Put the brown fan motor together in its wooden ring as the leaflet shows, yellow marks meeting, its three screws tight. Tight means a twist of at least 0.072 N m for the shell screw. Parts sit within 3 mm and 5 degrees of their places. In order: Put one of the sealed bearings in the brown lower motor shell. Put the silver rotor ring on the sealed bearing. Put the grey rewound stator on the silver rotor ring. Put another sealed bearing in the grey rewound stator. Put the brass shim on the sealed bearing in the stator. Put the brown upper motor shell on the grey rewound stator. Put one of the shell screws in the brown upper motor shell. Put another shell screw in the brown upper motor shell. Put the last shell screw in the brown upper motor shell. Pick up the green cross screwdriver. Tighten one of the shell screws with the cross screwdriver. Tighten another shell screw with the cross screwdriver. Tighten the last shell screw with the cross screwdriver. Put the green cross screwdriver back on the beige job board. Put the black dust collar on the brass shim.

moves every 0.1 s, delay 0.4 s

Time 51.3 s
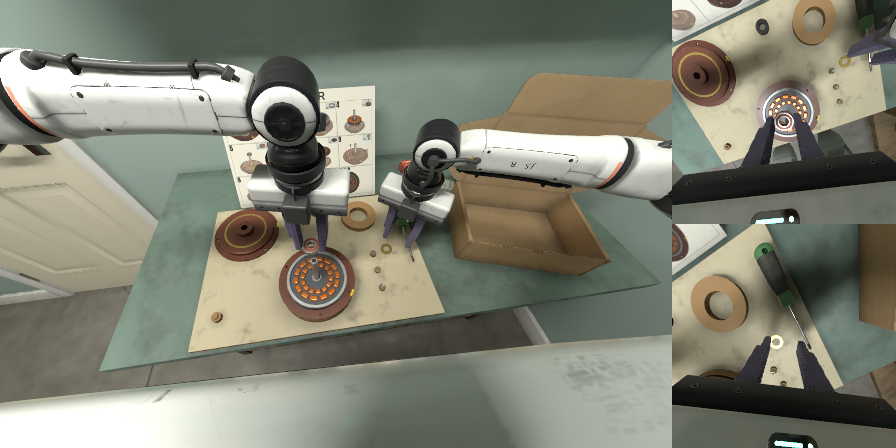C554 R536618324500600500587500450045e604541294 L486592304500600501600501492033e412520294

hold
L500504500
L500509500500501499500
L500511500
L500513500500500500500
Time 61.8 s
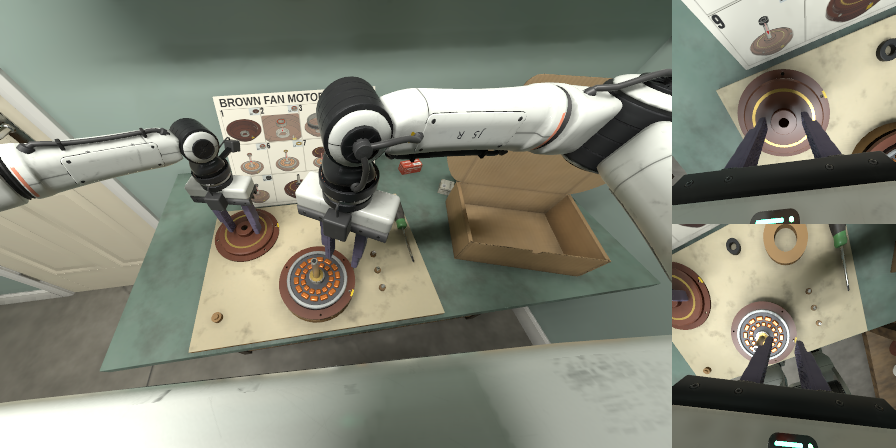C554 R507597300500600501595501468040e584535305 L436623337500600500600500491060e388538282

R541530498500485500500
R531528499500489500500
R519520499500494499500
R508509499
hold
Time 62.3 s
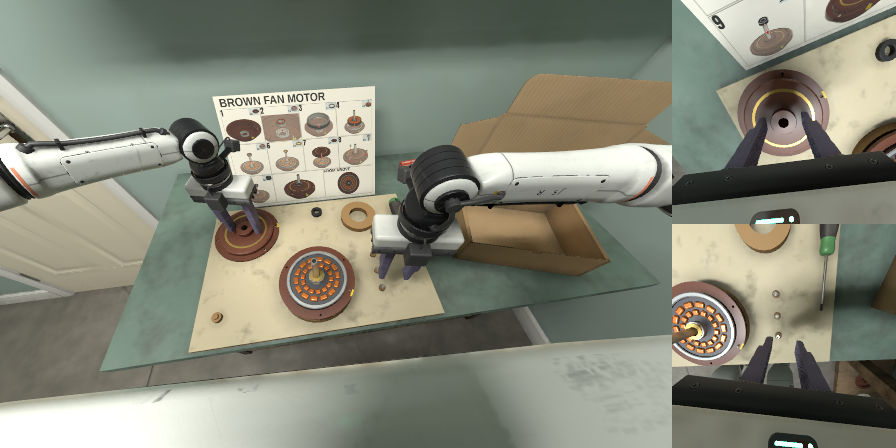C554 R533614298500600500600500501040e610542289 L436623337500600500600500491060e388538282

hold
hold
L500500500500500500460
L500500500500500500460
L500500500500500500460
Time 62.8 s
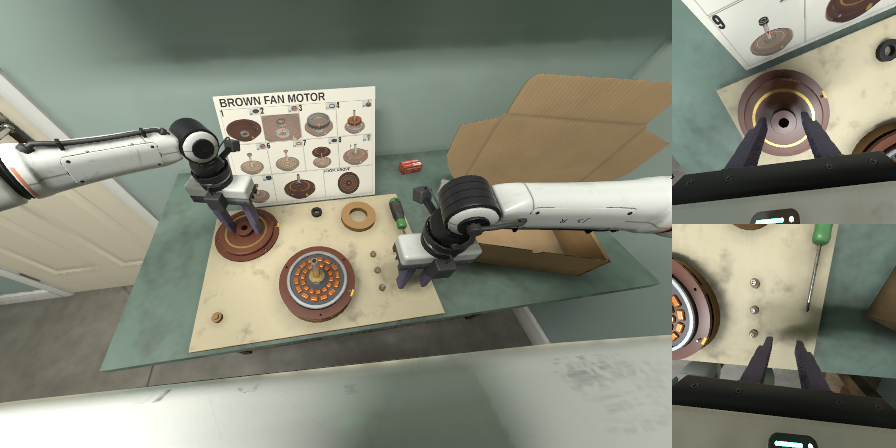C554 R540621298500600500600500509040e613544285 L436623337500600500600500491060e389538282

L500500500500500500460
L500500500500500500490
L500500500500500500490
L502493499500501500490
L505482497500502500500
L513471491500506500500
L525465481500511500500
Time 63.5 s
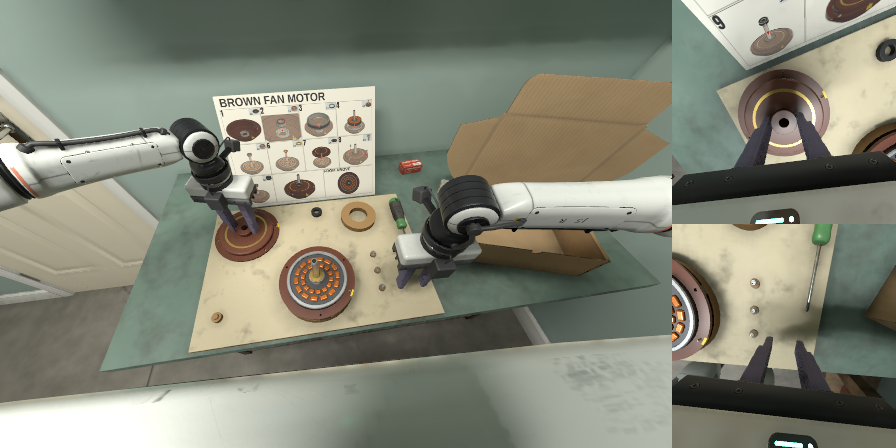C554 R540621298500600500600500509040e613544285 L436623337500600500600500491044e389537282

R500500500 L533464476500514500500
L536465475499515500500
L536465474499515500500e512480508
L536465474500516500500
L537469473500516500500
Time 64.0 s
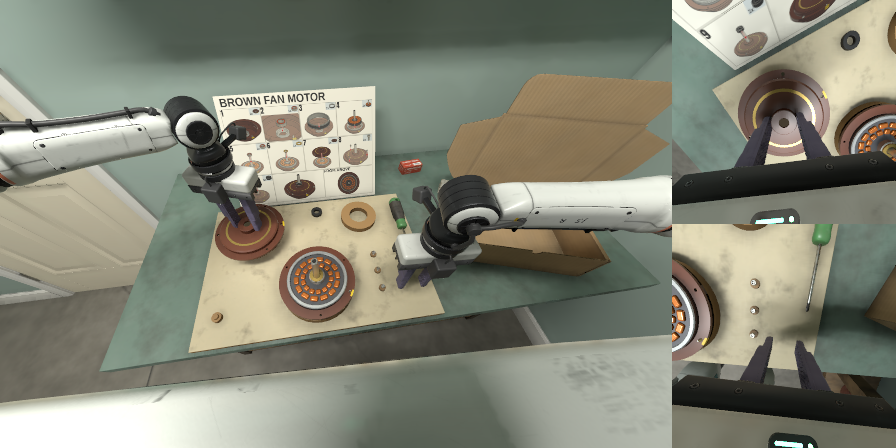C555 R540621298500600500600500509040e613544285 L445610331500600501598500479044e388533282

L539474471499516500500
L542482470499516499500
R500500500 L544491469500515499500
L540499471500513500500
L532503477499511500500e526497511
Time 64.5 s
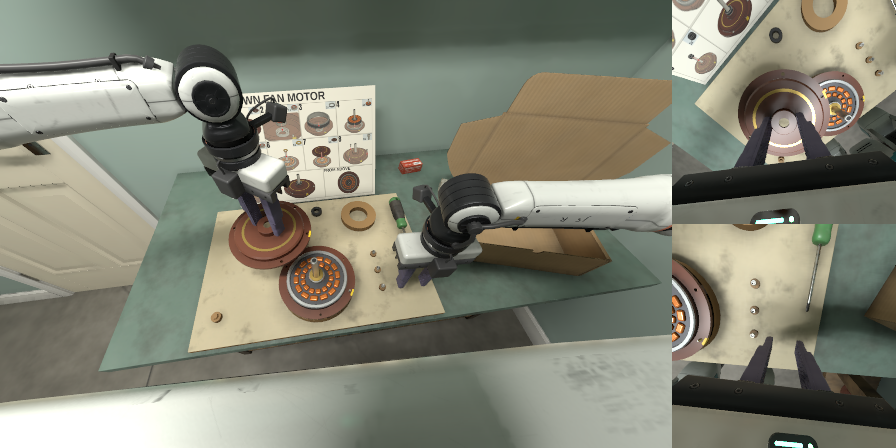C554 R540621298500600500600500509040e613543285 L467591314499600500585501448044e397522287

Re500496501 L521504485499507499500
L510502493500503499500
L503500497
hold
hold
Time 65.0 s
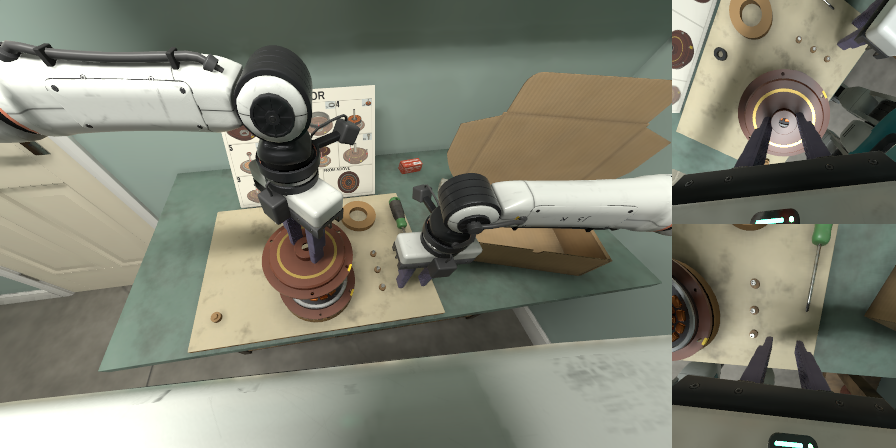C555 R540621298500600500600500508040e613543285 L486590301500600500571500430044e411519294

hold
L500504501500501500500
L500508501
L500510500
L500510499
L500511499
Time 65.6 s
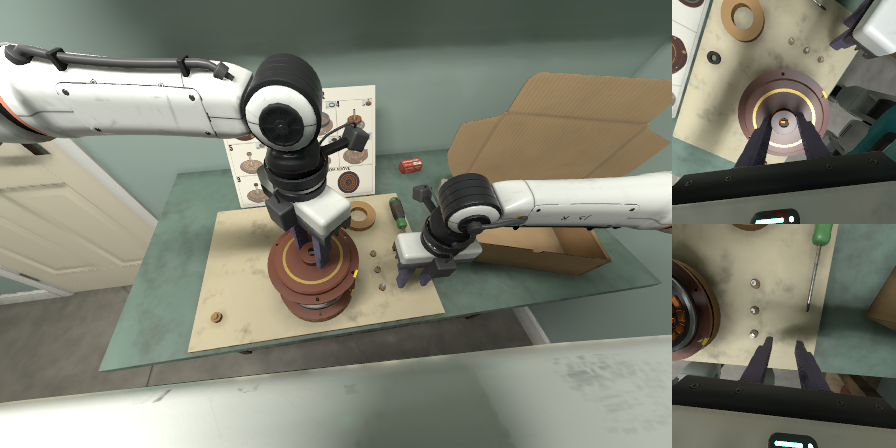C555 R540621298500600500600500509040e613542285 L487590300500600500571500429044e412520294

L500510500
L500506500
hold
hold
hold
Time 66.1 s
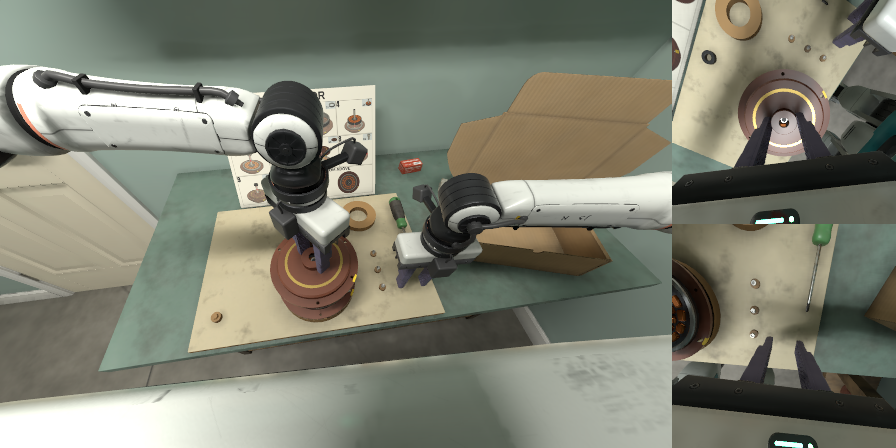C554 R540621298500600500600500509040e613542285 L487597300500600500570500429044e412524295

L500511500
L500524500
L500529500
L500526500
L500519500
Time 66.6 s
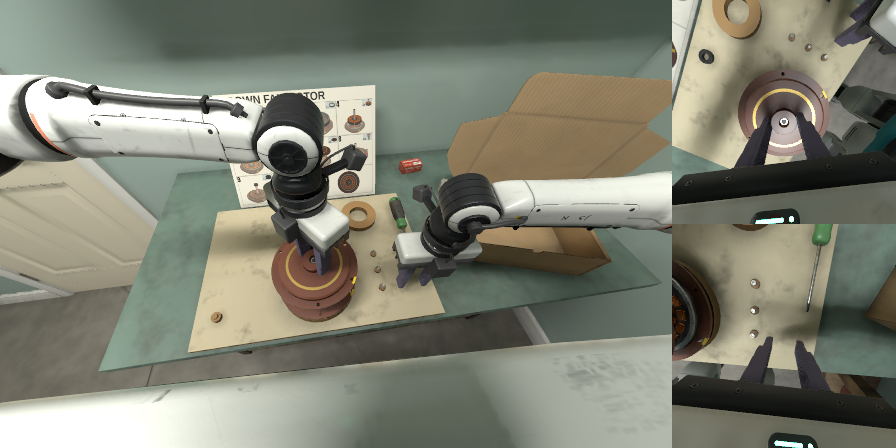C555 R540621298500600500600500509040e613542285 L487598300500600500570500429044e412524295

L500512500
L500508500
L500506499
L500503499
hold
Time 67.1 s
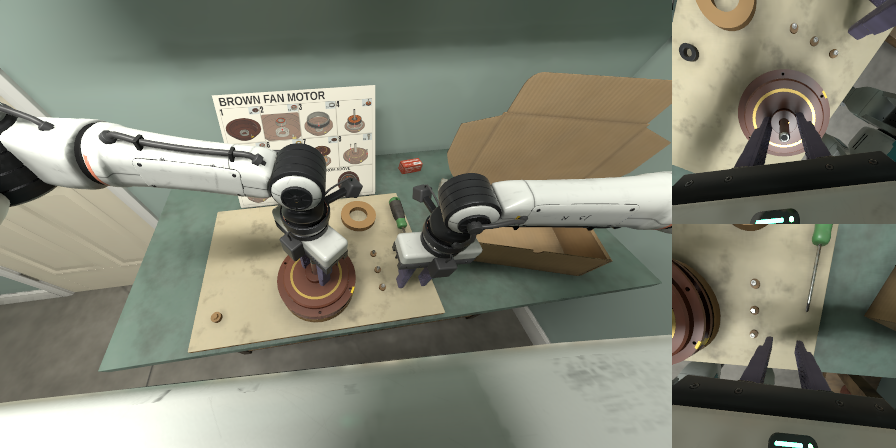C555 R540621298500600500600500509040e613542285 L487612300500600500570500429044e413532295

hold
R500500500500500500486 L499501500500500500516
hold
hold
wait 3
R492497499 L501490500
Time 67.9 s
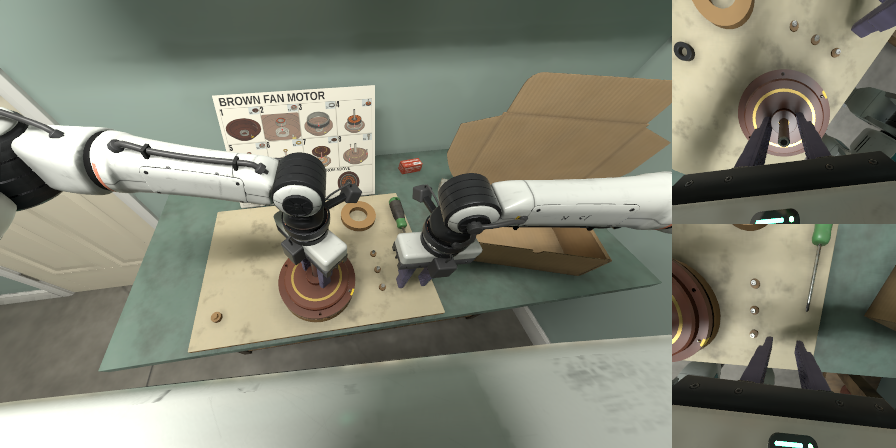C554 R540621298500600500600500509040e613542286 L487614300500600500570500429044e413533295

R477492497 L501472500e499481499
R468494496 L495458501e495474497
R467503495 L487450501499499500500e487474493
R475507496 L473457502499492500500e475478487
R489505497 L456476502500481501500e458486478
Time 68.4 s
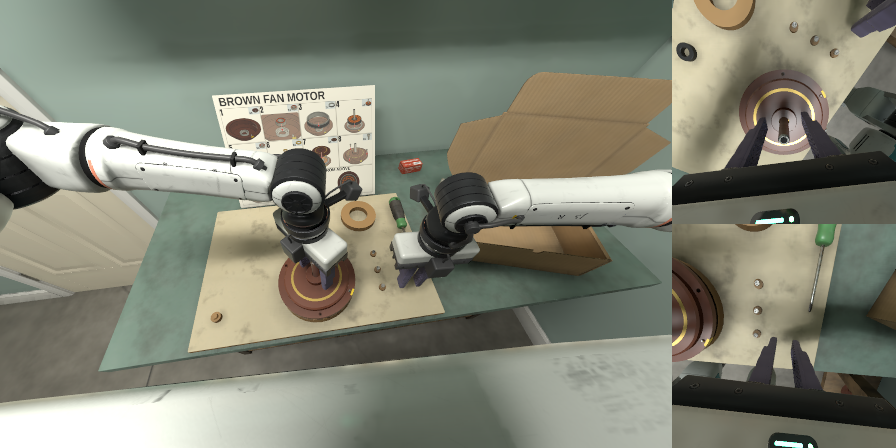C554 R535618297500600500600500509026e609542289 L487608300500600500570500429060e412529295

R497501500 L444488503500475501500
L440493503499476500500
L439495504499477500500
L439495504500477501500
L440495503500477501500
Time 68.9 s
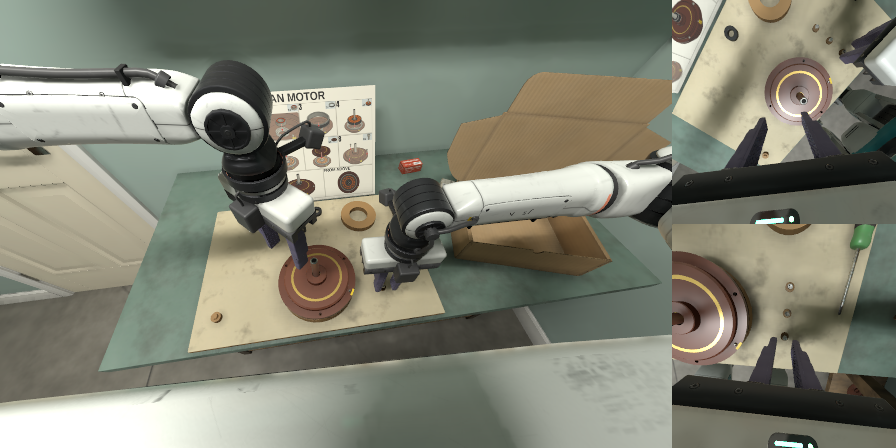C554 R525620296500600500600500509026e599545296 L468591301500600500585500448060e395520286

L440495503499477501500e469502457
L445496503499479501500e476500461
L454496503500483501500e483503469
L469497502500488501500
L487499501
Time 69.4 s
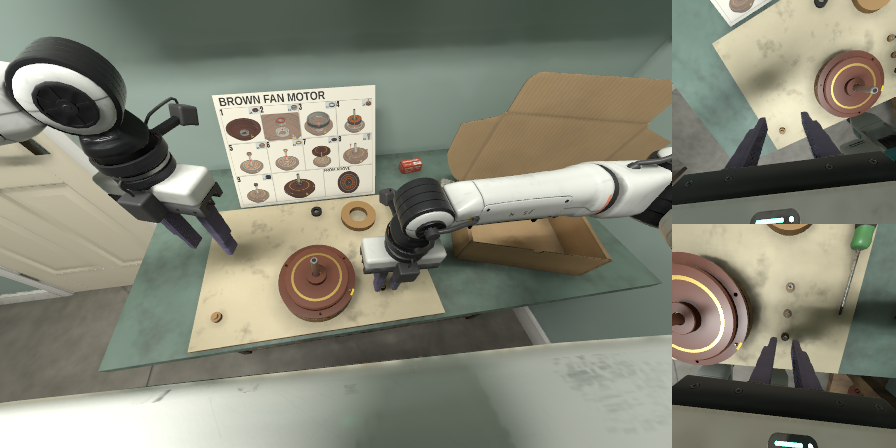C554 R525620296500600500600500509026e600545296 L438588303501600500599499485060e375522267

hold
hold
hold
R501505500
R502510500
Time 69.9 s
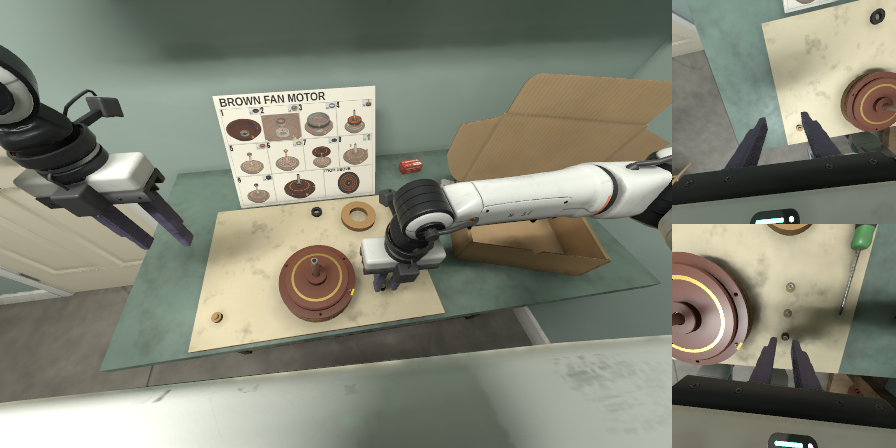C554 R525621296500600500600500509026e600545296 L421587304501600500600499508060e367524252

R501510500
R500508500
R500505500
hold
hold
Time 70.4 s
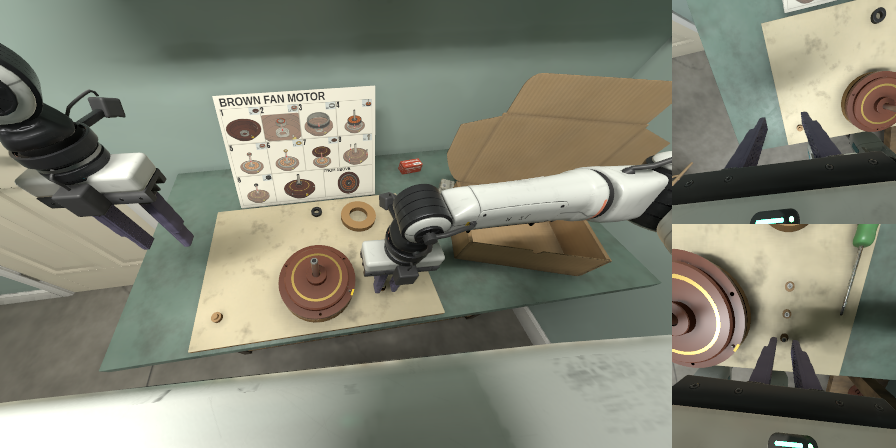C554 R525624296500600500600500508026e600546296 L421587304500600500600500508060e367524253

hold
R500500500500499500474
hold
hold
hold
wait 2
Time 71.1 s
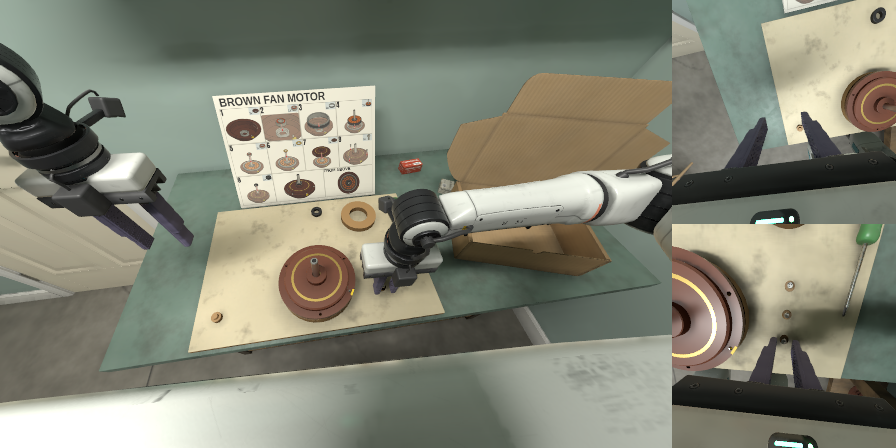C554 R525625296500600500600500509026e600547296 L421587304500600500600500508060e367524253

R499493500
R498483499
R490473495
R477467489
R465471483500499500500
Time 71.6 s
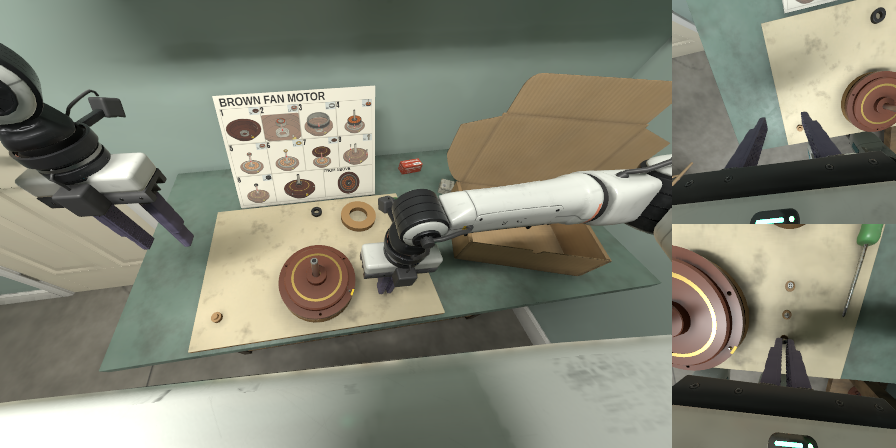C554 R525624296500600500600500509008e600547296 L421587304500600500600500508060e367524253

R457483478499498500500
R453493476499498500500
R450498476500498500500
R456503478
R469510484500499501500
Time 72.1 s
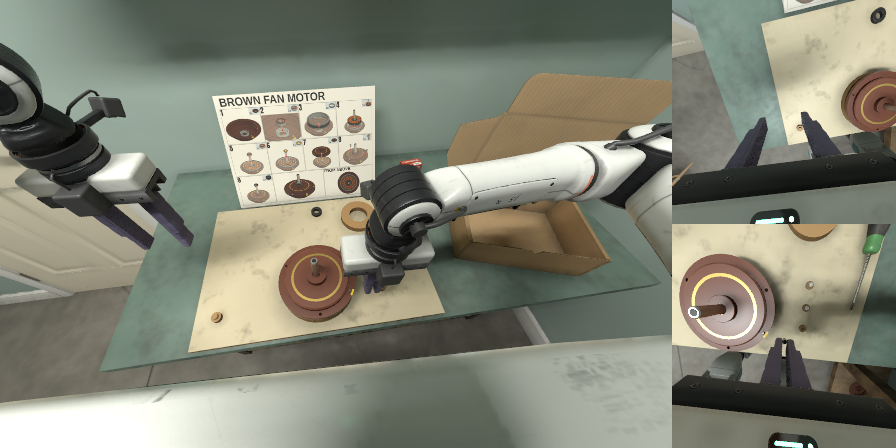C554 R511610289500600500599500511008e584542304 L421587304500600500600500508060e367524253

R481511491
R491507496
hold
hold
R500500500
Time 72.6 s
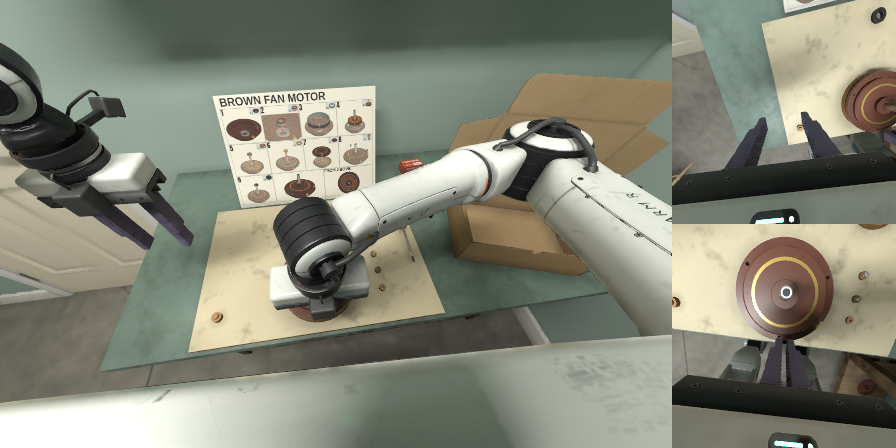C554 R492612279501600500599499513008e561545309 L421587304500600500600500508060e367524253

hold
hold
R500503500
R500506500
R500507500
R500507500
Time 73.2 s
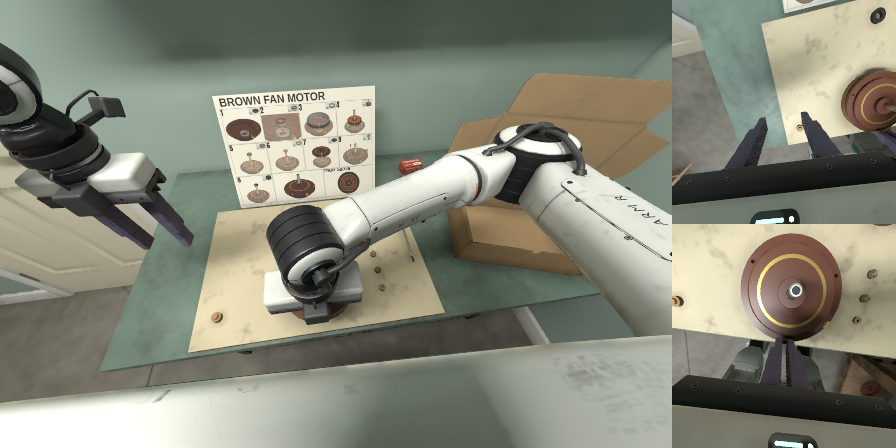C554 R490613279500600500599500513008e559546308 L421587304500600500600500508060e367524253

R500507500
R500506500
hold
R500501500
hold
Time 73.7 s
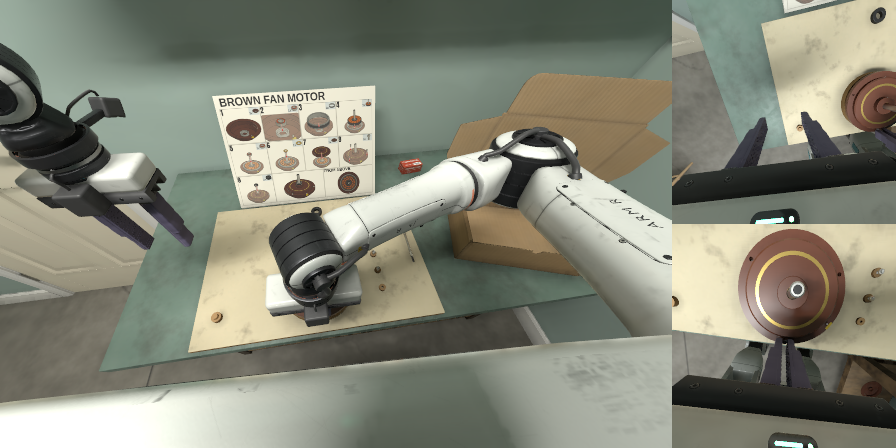C554 R490617279500600500599500513008e559548308 L421587304500600500600500508060e367524253

hold
R500500500500500500518
hold
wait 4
R502492501
R504478504
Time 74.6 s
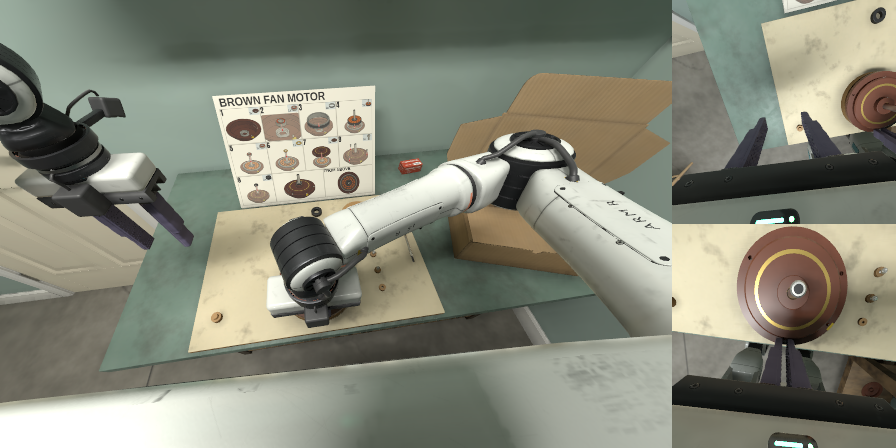C554 R490618279500600500599500513022e559549308 L421587304500600500600500508060e367524253

R514471514
R529474528
R541485539
R545501543
R545512544
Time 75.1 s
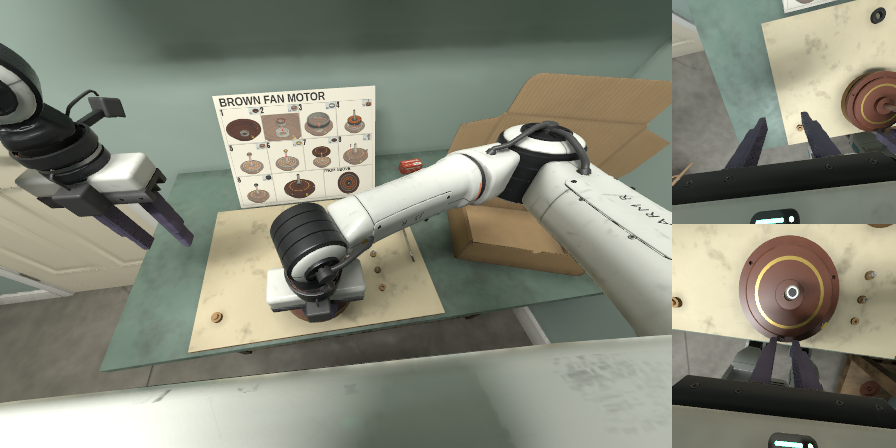C554 R491612280500600500599500513026e560546308 L421587304500600500600500508060e367524253

R545517544
R537522535500500500500
R522530521
R510528509
R503515503
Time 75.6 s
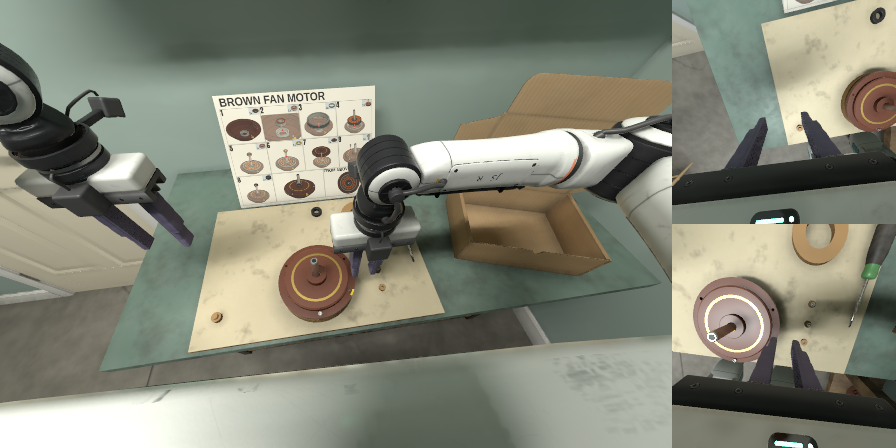C554 R514610302500600500599500513026e587541303 L421587304500600500600500508060e367524252

R500504501
hold
R500500500
hold
hold
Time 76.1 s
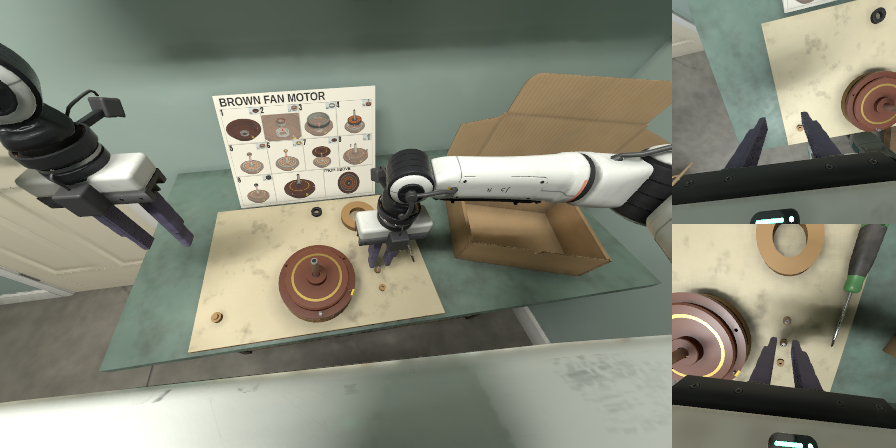C555 R523621310500600500599500513026e597546297 L421587304500600500600500508060e367524252

R500505500
R500510500
R500511500
R500508501
R500504501
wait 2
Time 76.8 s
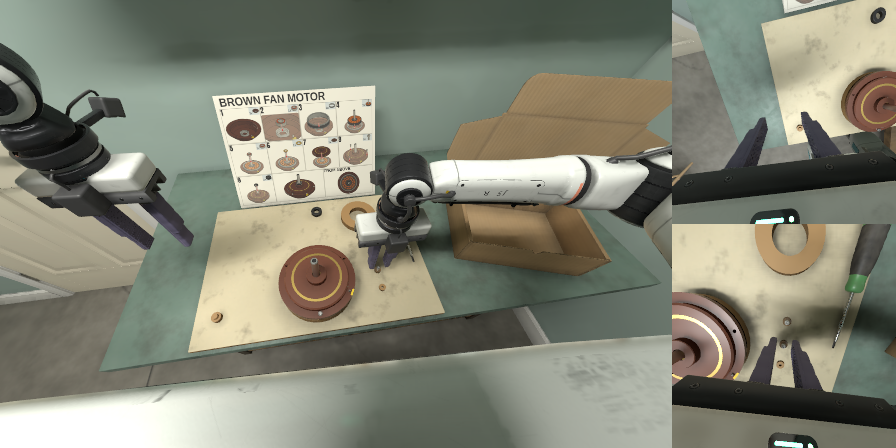C554 R523624310500600500599500513026e597547297 L421587304500600500600500508060e367524253

R500500500500500500474
hold
hold
hold
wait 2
R500498500
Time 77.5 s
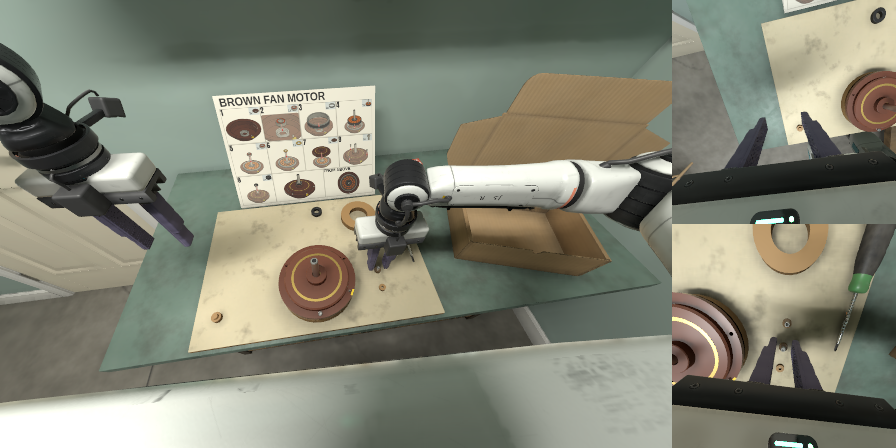C554 R523625311500600500599500513026e597548297 L421587304500600500600500508060e367524253

R500489500
R499480500500501500500
R496478500500509500500
R492480501500518499500
R488483501500523499500
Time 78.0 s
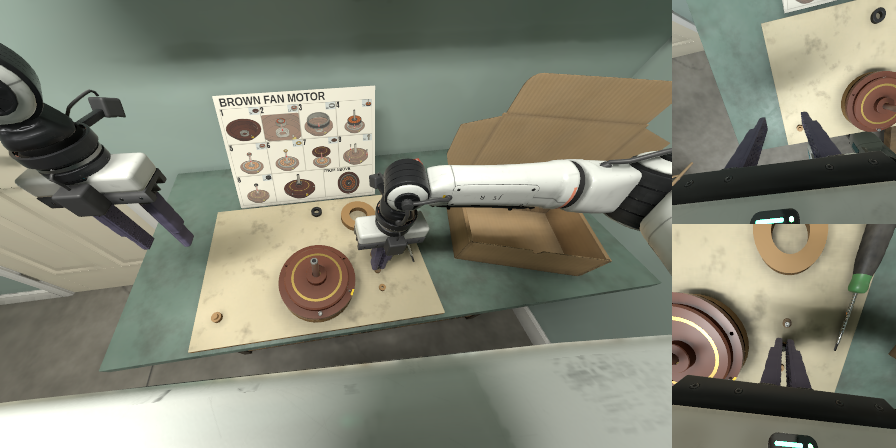C554 R523625310500600500599500513008e597548297 L421587304500600500600500508060e367524253

R486486502500525500500
R486489502500525501500
R484491502500525501500
R483494502500526500500e483497508
R482496503500526500500
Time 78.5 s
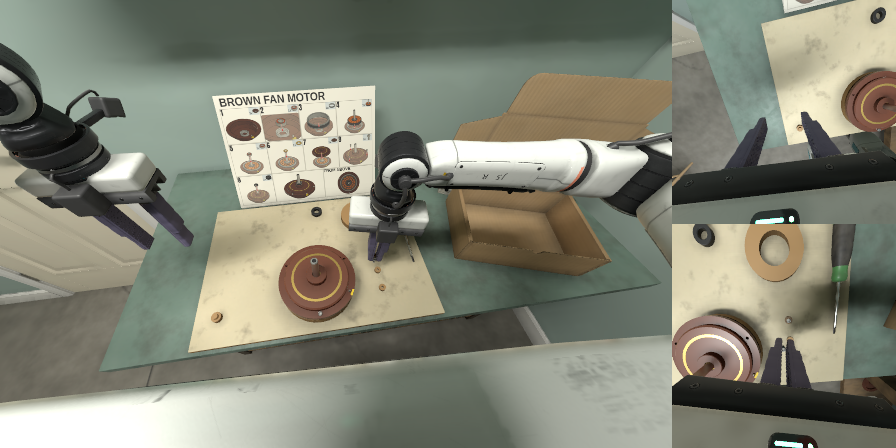C554 R519613311500600500598500480008e593544300 L421587304500600500600500508060e367524253

R481498503500526500500
R482501502500524501500
R486506501500518501500
R491511501500512500500
R495509501500506500500
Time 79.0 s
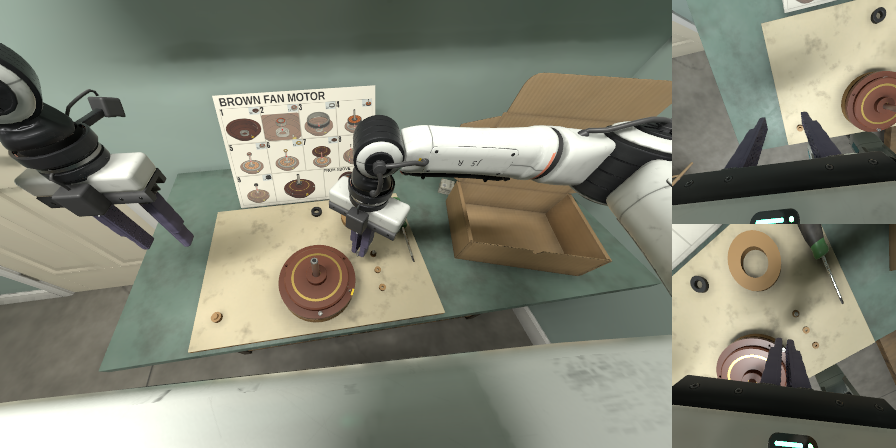C554 R510610312500600500580500440008e586543304 L421587304500600500600500508060e367524253

R497505500501502501500
R499502500501501500500
R500500500500501500500
hold
hold
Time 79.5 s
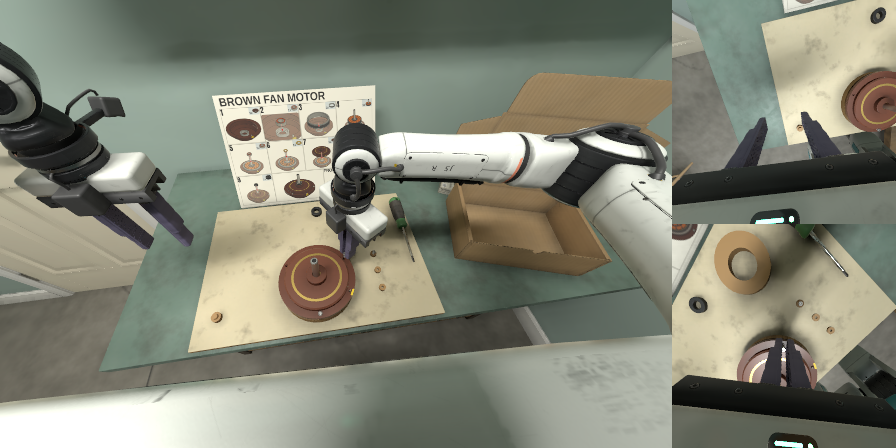C555 R504613313500600500562500421008e579545305 L421587304500600500600500508060e367524253

R500503500
R501506500
R501507500
R500506500
R500506500
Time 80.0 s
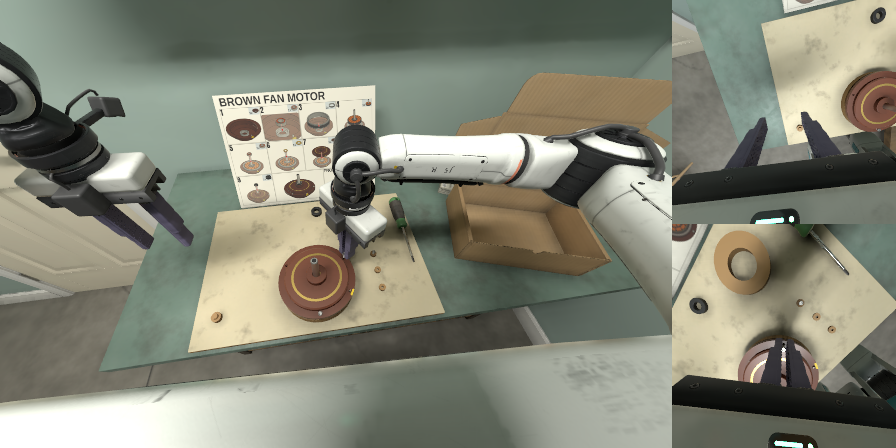C554 R504614313500600500561500421008e579546305 L421587304500600500600500508060e367524253

R500506500
R500504500
hold
hold
R500500500500500500518
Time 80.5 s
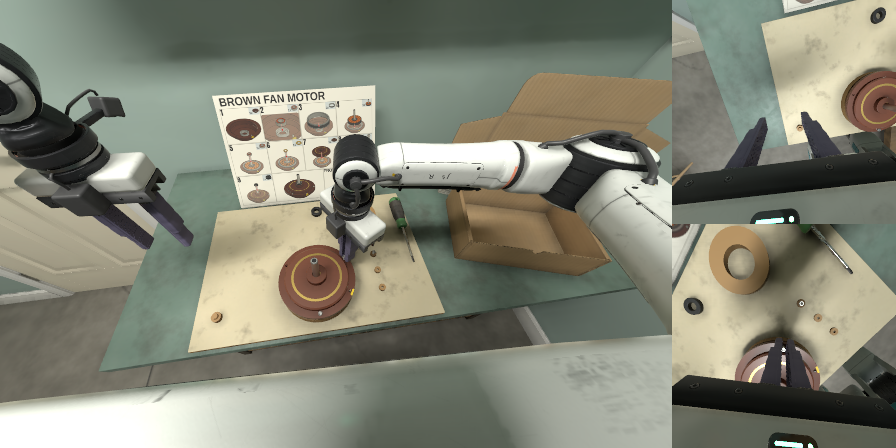C554 R504617313500600500561500421008e579547305 L421587304500600500600500508060e367524253

hold
hold
hold
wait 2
R501494501500499500500
R503482502500498500500
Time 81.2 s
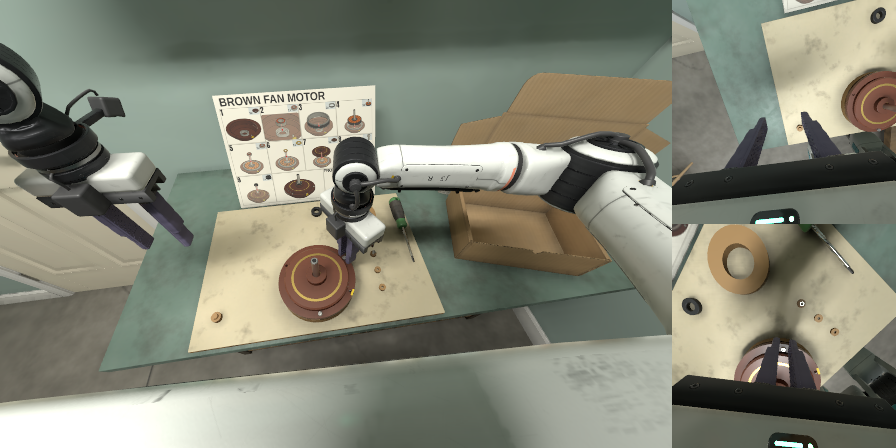C554 R504618313500600500561500421025e579548305 L421587304500600500600500508060e367524253

R508480505500490500500
R517489508500477499500
R522498510500468500500
R523501511499465500500
R522506511500465499500
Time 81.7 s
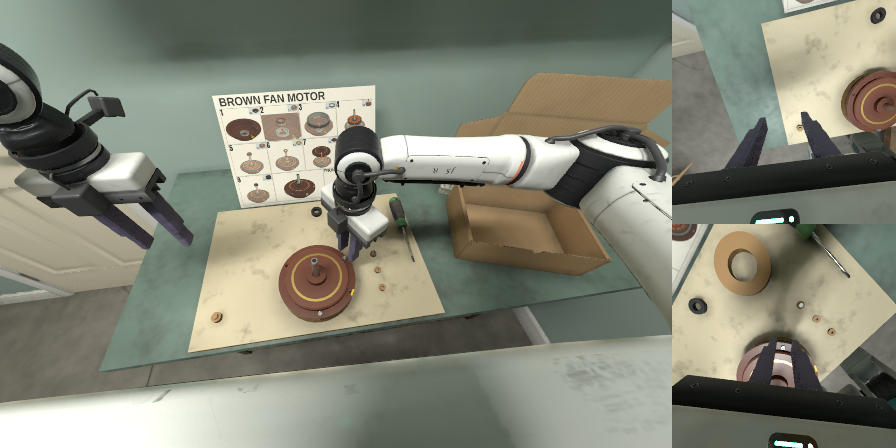C554 R505613314500600500564500423026e580546305 L421587304500600500600500508060e367524253

R521513511500465500500
R517518508500470500500
R512519506500478500500
R506515503500486499500
R503509502500493499500
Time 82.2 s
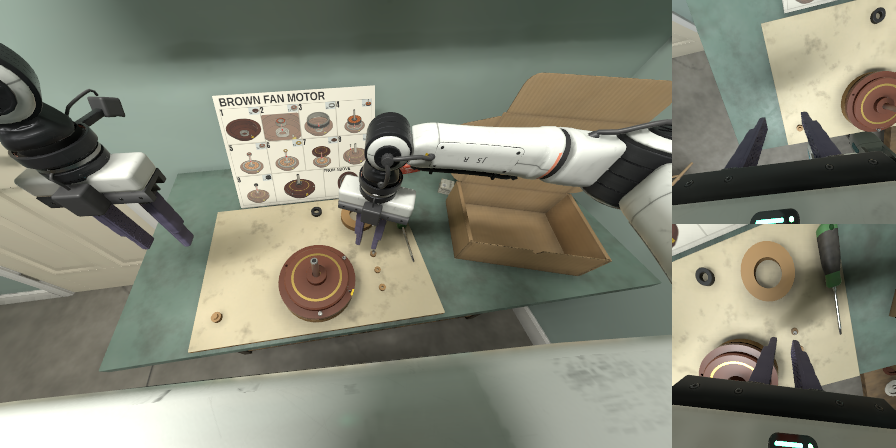C554 R518614320500600500598500481026e591543301 L421587304500600500600500508060e367524253

hold
R500501500
hold
hold
hold
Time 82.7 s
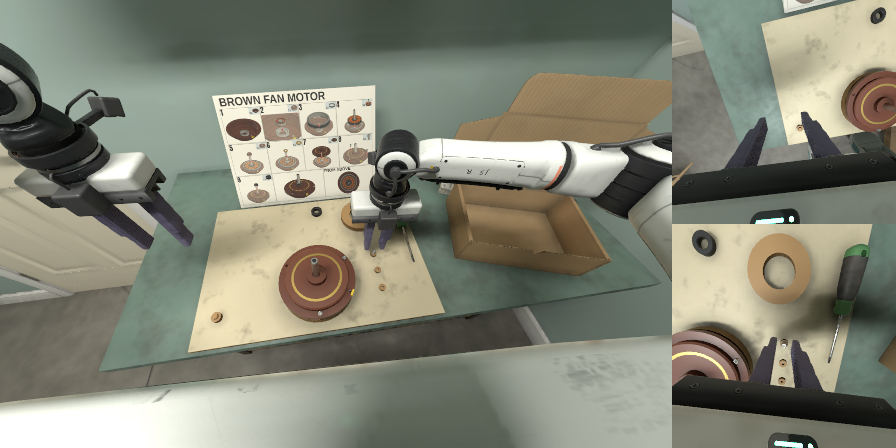C554 R522621322500600499600500505026e593545300 L421587304500600500600500508060e367524253

R501504500
R502509500501499501500
R502511500
R500509499500500500500
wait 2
R500500501
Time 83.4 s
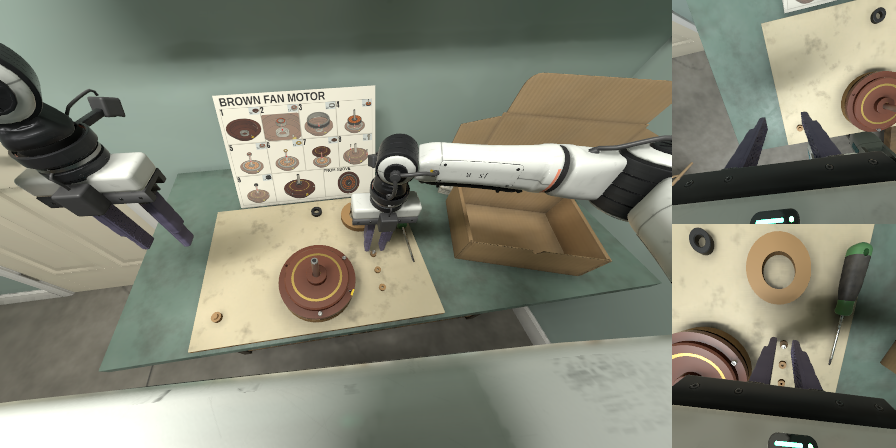C554 R522623322500600500600500505026e594547299 L421587304500600500600500508060e367524253

hold
R500500500500500500474
hold
hold
hold
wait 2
